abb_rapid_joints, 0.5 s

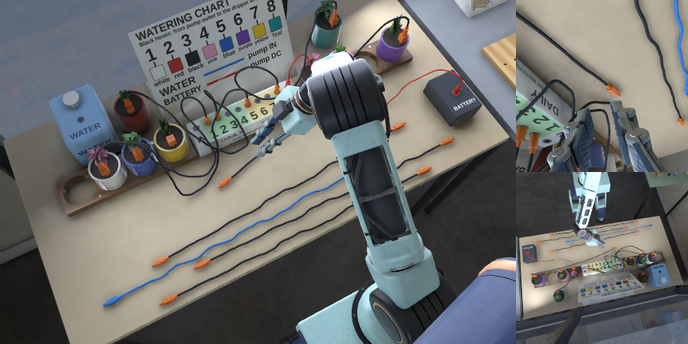R joints -4 45 -25 106 65 58 -142, 524 25 142, 11 54 -83, -98 21 1, 24. Torso joints 436. Base. Camera 47 268 1200, 36 -18 -92, -45 -89 -1
MoveAbsJ [-4.2,45.1,-24.7,106.0,65.3,58.2,-142.0], vmax, fine, tool0;
g_MoveTo 23.7;
Set_torso [436.0];
Set_base [0.0,0.0,0.0];

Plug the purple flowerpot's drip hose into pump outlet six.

MoveAbsJ [-0.1,61.5,-16.3,90.1,64.0,68.7,-153.0], vmax, fine, tool0;
Set_base [-0.1,0.1,0.0];
